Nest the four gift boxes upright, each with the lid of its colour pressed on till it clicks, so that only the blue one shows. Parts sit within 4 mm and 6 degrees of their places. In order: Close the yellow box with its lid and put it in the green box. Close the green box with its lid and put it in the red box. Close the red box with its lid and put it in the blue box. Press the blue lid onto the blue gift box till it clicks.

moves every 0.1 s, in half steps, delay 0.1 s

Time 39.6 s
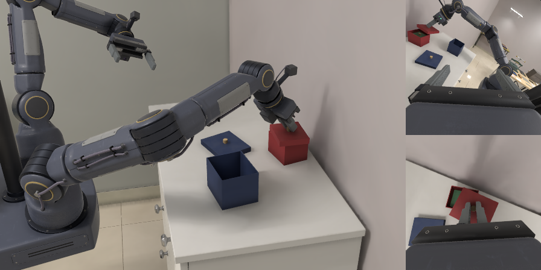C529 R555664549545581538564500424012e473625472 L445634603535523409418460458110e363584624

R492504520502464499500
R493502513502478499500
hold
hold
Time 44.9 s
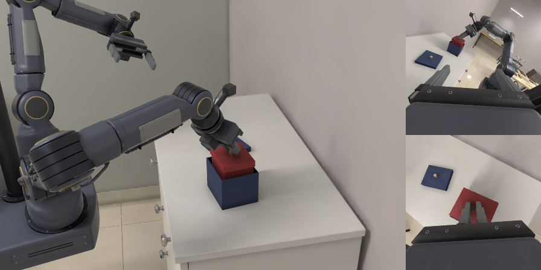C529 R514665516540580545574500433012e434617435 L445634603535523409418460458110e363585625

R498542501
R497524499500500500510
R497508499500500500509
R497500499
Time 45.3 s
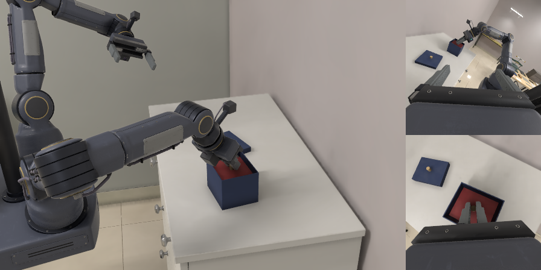C529 R514673516540580545575500433012e435619434 L445634603535523409418460458110e363585625

hold
hold
hold
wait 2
R498474501
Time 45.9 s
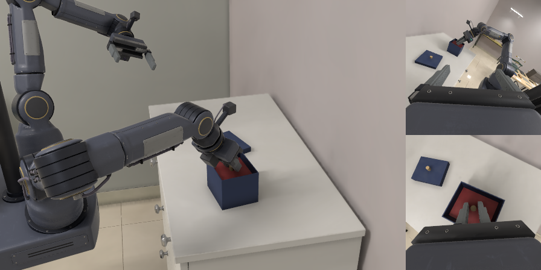C529 R514673516540580545575500433021e435619434 L445634603535523409418460458110e363585625

R498454505
R494456528498498501500
R490470555496496502515
R488486578497496504500
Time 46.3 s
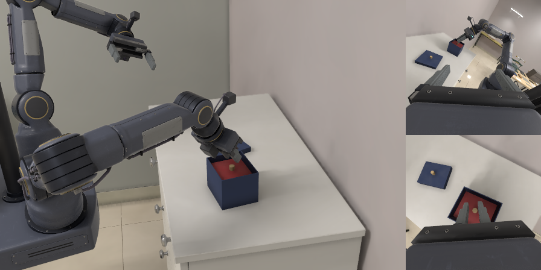C529 R513665520539581544575500434021e438615438 L445634603535523409418460458110e363585625

R488498590497496504500
R486508595496496502500
R486518591496498502500
R486524591496498502500
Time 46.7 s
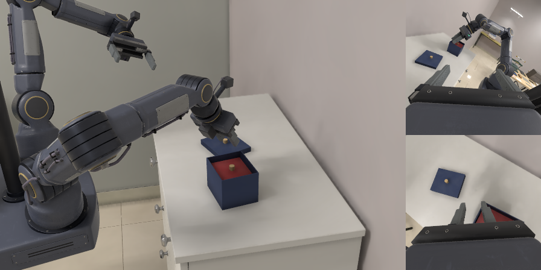C529 R511666540536583543577500436036e449611451 L445634603535523409418460458110e363585625

R486528591498496501500
R486530591498496501500
R487530588
R488526578498498501500
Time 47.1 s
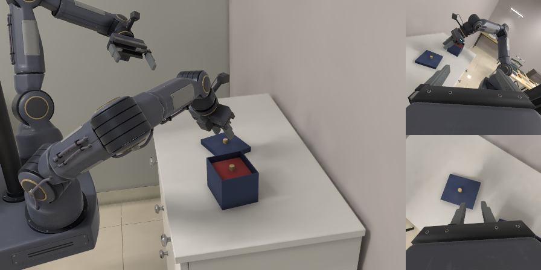C529 R509673559533584542578500438036e461612465 L445634603535523409418460458110e363585624

R490520564
R494512537
R498502510
R497498499
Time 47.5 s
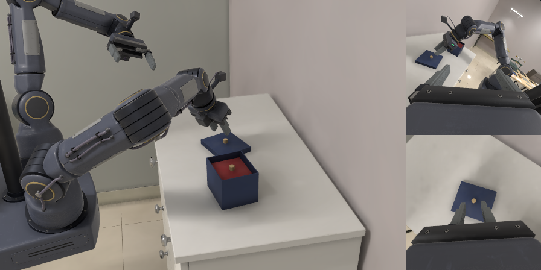C529 R508677571533585541579500438036e466614473 L445635603535523409418460458110e363585624

hold
R500502500
R511520512
R519540524
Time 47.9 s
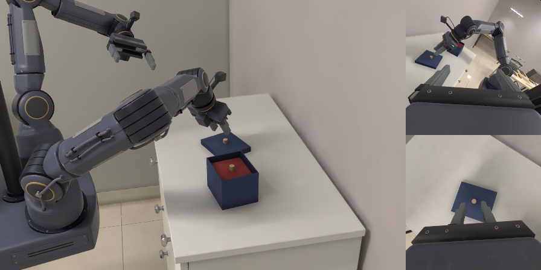C529 R508677571533585542579500438036e466614473 L445634603535523409418460458110e363585624

R515546521
R508540512
R500522504e513520504
Re508512498
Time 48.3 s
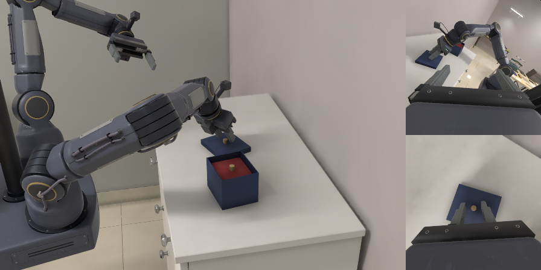C529 R512687575533585542579500439036e472620477 L445634603535523409418460458110e363585624

R499498498
R499498498500500500464
hold
hold
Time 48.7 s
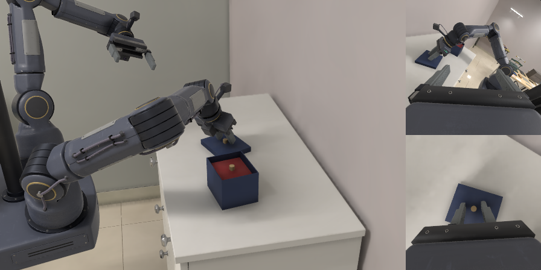C529 R512687575533585542579500439036e472620477 L445634603535523409418460458110e363584625

hold
hold
hold
hold
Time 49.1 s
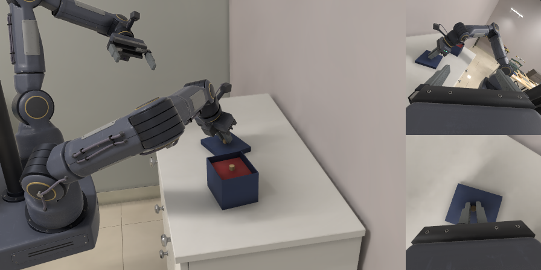C529 R512687575533585542579500439012e472620477 L445634603535523409418460458110e363584625

hold
R497472486
R495446469500502500500
R495428451500506500500
R495426442500506500500
